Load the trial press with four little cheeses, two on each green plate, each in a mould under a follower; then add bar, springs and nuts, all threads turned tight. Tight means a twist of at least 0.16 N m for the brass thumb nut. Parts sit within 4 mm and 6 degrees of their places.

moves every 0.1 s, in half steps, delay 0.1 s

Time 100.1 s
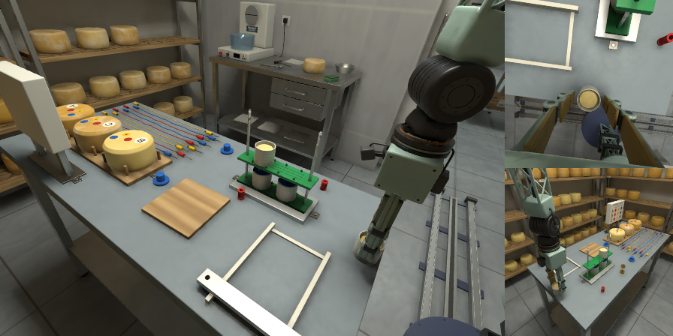C534 R579612344500600500557501582075e607413340

R500500500
R500500500502500499478
hold
hold
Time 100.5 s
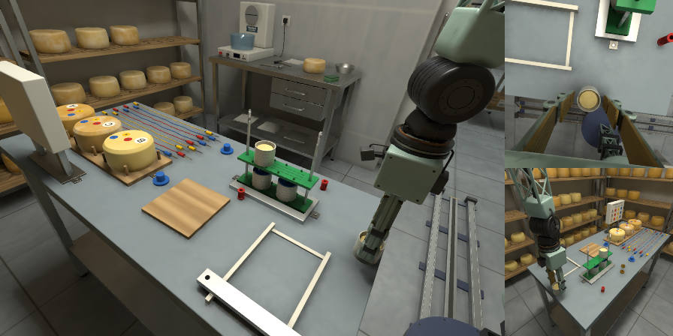C534 R579612344500600500557500582071e607413339

hold
hold
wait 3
R500494500
R498484501
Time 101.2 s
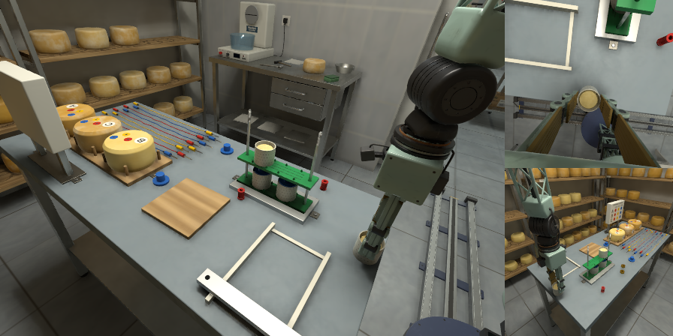C534 R579612344500600500557500582056e607413339

R489470505
R474460511
R451454519
R430450527
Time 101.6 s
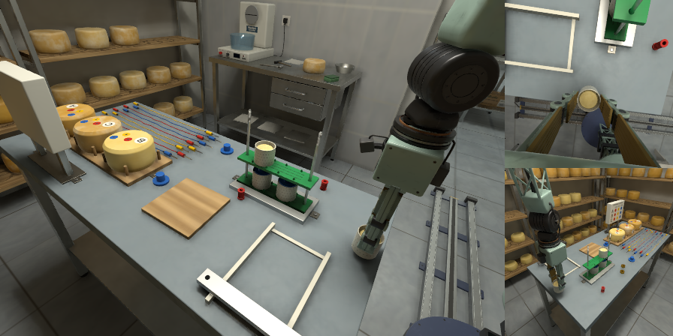C534 R576607345500600500557500582056e611410339

R416452533
R406452535
R404454536
R404454536
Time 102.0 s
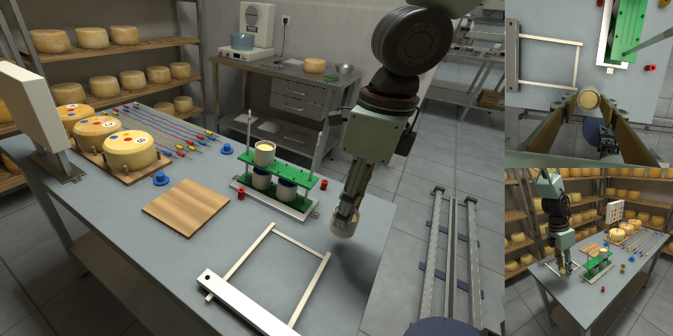C534 R560597351501600500557499582056e614408341

R404454538
R404454538
R406456537
R411458538
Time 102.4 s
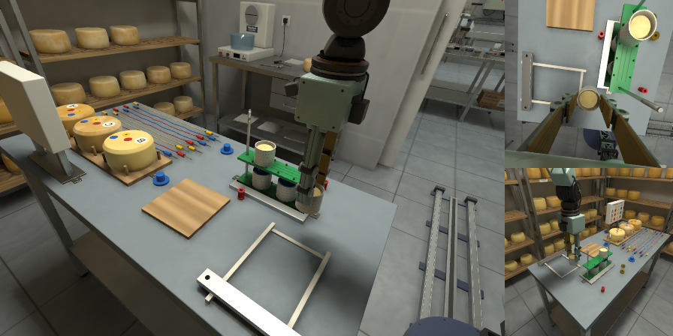C534 R540587359501600500557499582056e611410344

R429462544
R456470553
R497480567
R529488577
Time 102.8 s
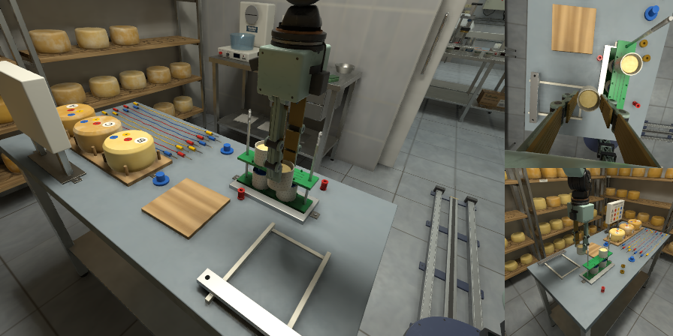C534 R525579368502600500557499582056e608414348

R548498578501500504500
R550504572502500501500
R539510554
R528512534
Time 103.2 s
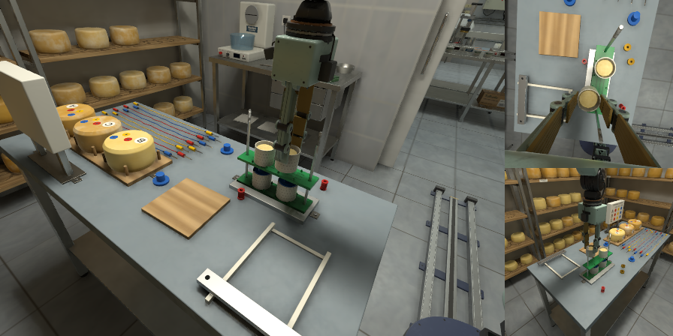C534 R532578383498600499557502582056e614411357

R513512517
R503510505
hold
hold
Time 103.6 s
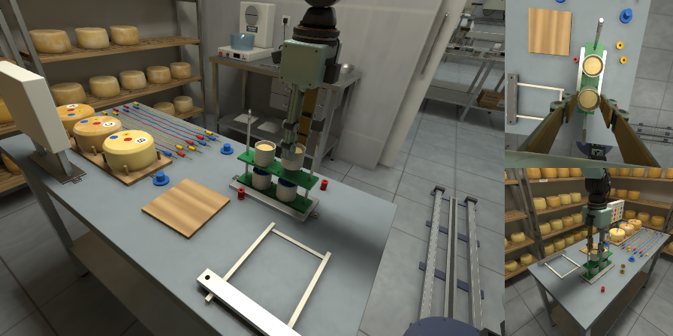C534 R536580388499600500557500582056e614411359

hold
hold
R500502500
R500504500
R500512500
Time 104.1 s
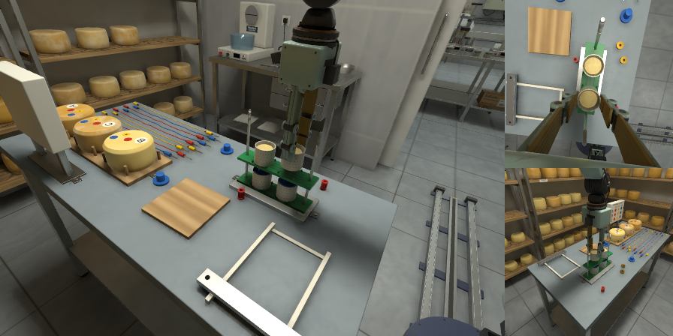C534 R536581388499600501557500582056e614412359

R500518500
R500522500
R502522499
R502516499
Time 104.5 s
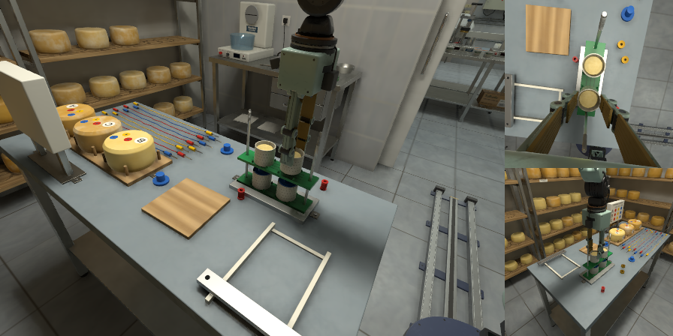C534 R536585388500600501557500582056e611414360

R500510500
hold
R498502501500500500511
hold
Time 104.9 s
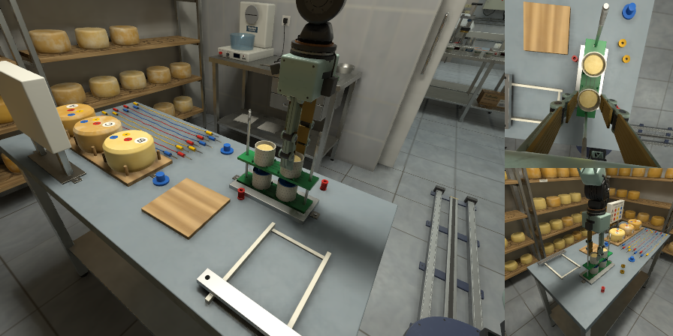C534 R536586388499600501557500582056e611414360

hold
hold
hold
hold
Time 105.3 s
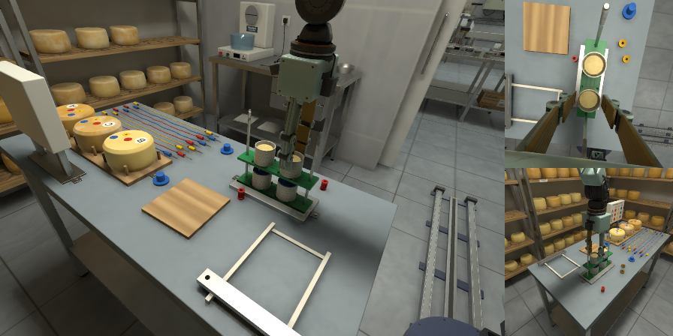C534 R536586388500600501557500582067e611414360

R500490500
R499476502
R490462509
R478458518500500500477
R457466534
